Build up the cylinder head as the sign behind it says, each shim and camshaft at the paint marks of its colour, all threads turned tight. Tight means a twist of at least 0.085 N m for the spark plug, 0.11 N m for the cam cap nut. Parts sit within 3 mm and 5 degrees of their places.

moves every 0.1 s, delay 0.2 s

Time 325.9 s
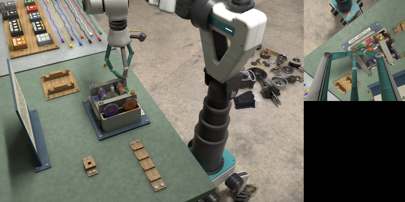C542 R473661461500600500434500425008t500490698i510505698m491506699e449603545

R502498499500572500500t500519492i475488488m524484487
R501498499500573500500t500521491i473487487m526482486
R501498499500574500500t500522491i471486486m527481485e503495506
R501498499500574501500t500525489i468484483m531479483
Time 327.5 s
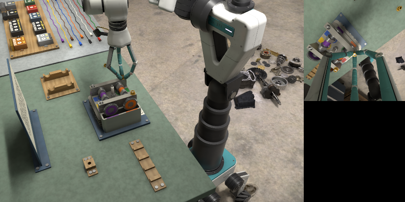C542 R473661461500600500580500560008t500490698i510505698m492506699e450597546

R502498500500554500500
R502498500500543500500
R502498500500535500500t500526489i466484482m533478481
R502498500500529500500
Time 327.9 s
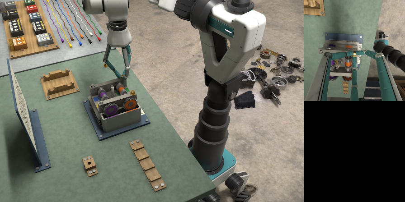C542 R473661461500600500600500491008t500490698i509505698m491506699e451595546

R502498500500526500500m532477481
R502498500500524500500i465485482
R502498500500521500500
R502498500500518500500t500525489i465487482m530476482
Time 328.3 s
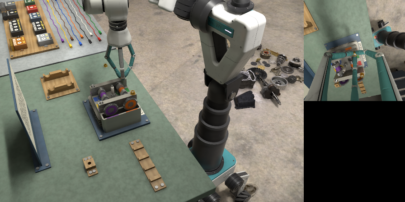C542 R473661461500600500592500461008t500491698i510505698m492507699e451595547

R503498500500514500500
R503498500501511500500i464488482m528475482
R503498500501508500500
R503498500500507500500i463488482m529473482
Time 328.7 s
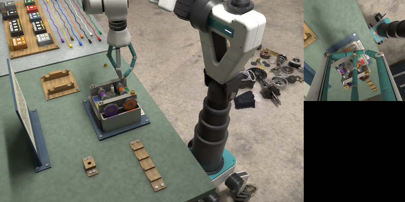C542 R473661461500600500581500442008t500490698i511504698m493507699e451595547

R503498500500507500500
R503498500500507500500i462489481m529473481
R503498500500507500500
R503498500500507500500
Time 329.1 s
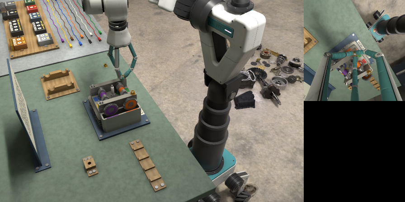C542 R473661461500600500575500434008t500490698i511504698m493507699e451594546

R503498500500507501500i462490481m528472481
R503498500500507501500
R503498500500507500500
R502498500500507500500i461491481m528471481
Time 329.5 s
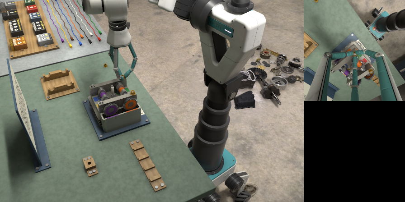C542 R473661461500600500569500428008t500490698i511504698m493507699e451594546

R502498500500507500500
R503498500500507500500m528470481
R503498500500507500500
R503498500500507500500t501526489i460492481m527469481e502499505
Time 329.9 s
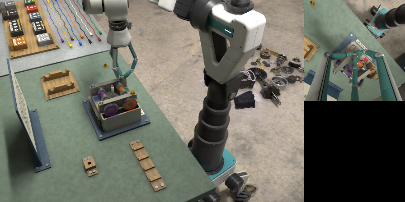C542 R473661461500600500563500422008t500490698i511504698m493507699e451594546

R503498500500507500500
R503498500500507500500
R503498500500507500500
R502498499501507500500t501525489i461494481m526468481
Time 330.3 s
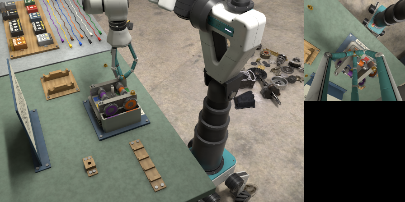C542 R473661461500600500557500418008t500490698i510504698m492507699e451594547

R503498499501506500500
hold
Rt501526489i459494481m526467481
Rt501526488i459494480m527466480
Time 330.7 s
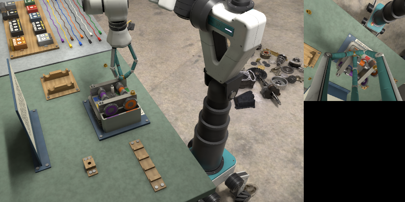C542 R473661461500600500551500414008t500490698i510504698m492507699e451593546

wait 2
Rt500514495i480494492m516485492
R502498500t500500501i500500501m500500501
Rt500499500i501501500m499500500
Rt500499500i501502500m498500500
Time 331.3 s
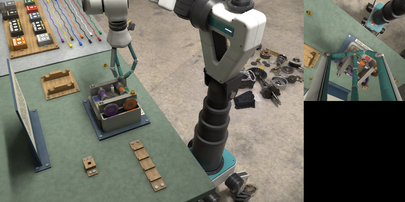C542 R473661461500600500550500413008t500490698i511504698m492507699e451593546

Rt500499499i501502499m498500499
Rt500498500i502502500m498500500
Rt500498500m498500500
Rt500498500
Rm497501500
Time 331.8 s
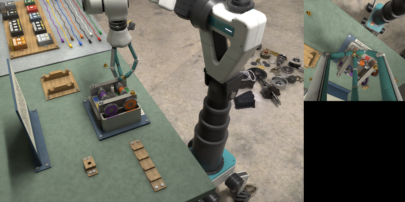C542 R473661461500600500550500413015t500486699i513506698m489509699e451593546

Rt500498500i501502500m497500500
R501492501t500498501i501502501m497500500
R500479504t500498501i501502501
R496472514499494500500
R489477529500482500500m499500500
